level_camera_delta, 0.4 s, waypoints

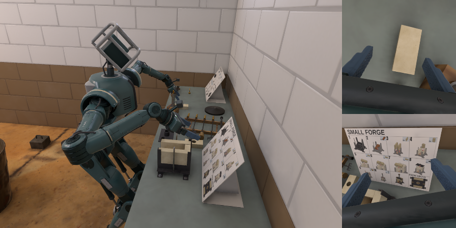R 104 478 821, 82 54 21, 25 0 -97, 110. L 84 726 1845, 57 82 -4, -8 1 -100, 91. Base. Camera 826, 1 44 90, 100 -2 0

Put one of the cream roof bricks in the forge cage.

R500500500 L526549474499500500492 B500500500
